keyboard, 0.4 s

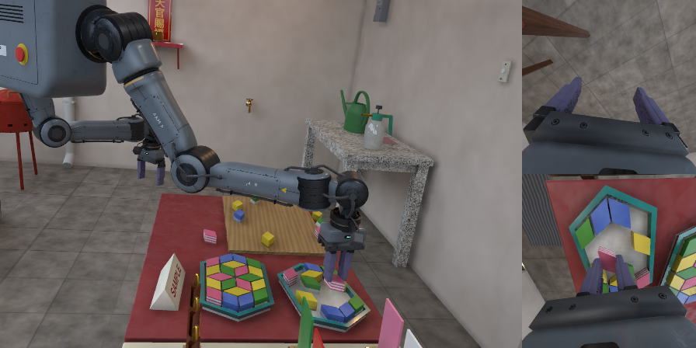R 226 503 899, 0 100 1, -96 0 -29, 26. L -374 577 1644, 0 100 0, -83 0 56, 94. Base. Camera 1340, 3 30 95, 99 -11 0

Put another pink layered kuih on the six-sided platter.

R> d2 f4 s7 x2
